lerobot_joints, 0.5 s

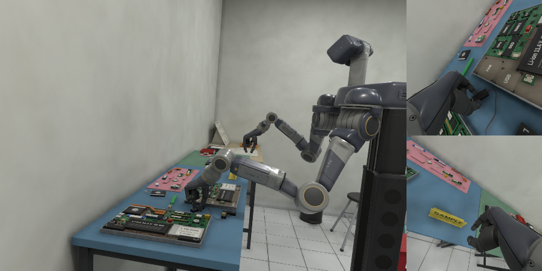R joints 86 50 -59 109 47 -90 9, 433 -428 151, 0 0 -100, 98 -20 0, 6, tips 15 32 124, 15 61 126, 6 44 74, -10 40 66, -22 39 60. L joints 33 41 -41 72 42 -68 -25, 607 205 16, 1 -2 -100, -86 50 -2, 5, tips 16 -33 125, 16 -61 126, 7 -45 63, -10 -43 56, -22 -42 51. Torso joints 603. Base. Camera 431 1204 404, 17 -98 -11, -98 -18 7
{"right_j1.pos": 85.6, "right_j2.pos": 50.4, "right_j3.pos": -58.5, "right_j4.pos": 109.0, "right_j5.pos": 47.5, "right_j6.pos": -89.5, "right_j7.pos": 9.2, "right_grip.pos": 6, "right_thumb_x.pos": 14.8, "right_thumb_y.pos": 31.5, "right_thumb_z.pos": 124.1, "right_index_x.pos": 15.3, "right_index_y.pos": 61.4, "right_index_z.pos": 125.8, "right_middle_x.pos": 5.9, "right_middle_y.pos": 43.7, "right_middle_z.pos": 73.8, "right_ring_x.pos": -10.1, "right_ring_y.pos": 40.4, "right_ring_z.pos": 65.6, "right_little_x.pos": -21.5, "right_little_y.pos": 39.1, "right_little_z.pos": 59.6, "left_j1.pos": 33.2, "left_j2.pos": 40.8, "left_j3.pos": -41.1, "left_j4.pos": 71.6, "left_j5.pos": 42.1, "left_j6.pos": -68.3, "left_j7.pos": -24.7, "left_grip.pos": 5, "left_thumb_x.pos": 15.6, "left_thumb_y.pos": -32.6, "left_thumb_z.pos": 124.7, "left_index_x.pos": 15.8, "left_index_y.pos": -60.7, "left_index_z.pos": 126.3, "left_middle_x.pos": 6.6, "left_middle_y.pos": -44.9, "left_middle_z.pos": 63.0, "left_ring_x.pos": -9.9, "left_ring_y.pos": -43.2, "left_ring_z.pos": 55.8, "left_little_x.pos": -21.9, "left_little_y.pos": -41.8, "left_little_z.pos": 50.9, "t1.pos": 602.8, "forward.pos": 0.0, "left.pos": 0.0, "turn_left.pos": 0.0}

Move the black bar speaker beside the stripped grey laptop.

{"right_j1.pos": 85.6, "right_j2.pos": 50.4, "right_j3.pos": -58.5, "right_j4.pos": 109.0, "right_j5.pos": 47.5, "right_j6.pos": -89.5, "right_j7.pos": 9.2, "right_grip.pos": 6, "right_thumb_x.pos": 14.7, "right_thumb_y.pos": 31.5, "right_thumb_z.pos": 124.7, "right_index_x.pos": 15.2, "right_index_y.pos": 61.3, "right_index_z.pos": 125.8, "right_middle_x.pos": 5.8, "right_middle_y.pos": 43.8, "right_middle_z.pos": 73.9, "right_ring_x.pos": -10.2, "right_ring_y.pos": 40.4, "right_ring_z.pos": 65.4, "right_little_x.pos": -21.2, "right_little_y.pos": 39.1, "right_little_z.pos": 59.7, "left_j1.pos": 33.2, "left_j2.pos": 40.8, "left_j3.pos": -41.1, "left_j4.pos": 71.5, "left_j5.pos": 42.1, "left_j6.pos": -68.3, "left_j7.pos": -24.7, "left_grip.pos": 11, "left_thumb_x.pos": 15.4, "left_thumb_y.pos": -28.6, "left_thumb_z.pos": 124.7, "left_index_x.pos": 15.5, "left_index_y.pos": -64.7, "left_index_z.pos": 126.4, "left_middle_x.pos": 6.5, "left_middle_y.pos": -45.0, "left_middle_z.pos": 63.0, "left_ring_x.pos": -10.0, "left_ring_y.pos": -43.5, "left_ring_z.pos": 55.6, "left_little_x.pos": -21.5, "left_little_y.pos": -41.8, "left_little_z.pos": 50.9, "t1.pos": 602.8, "forward.pos": 0.0, "left.pos": 0.0, "turn_left.pos": 0.0}
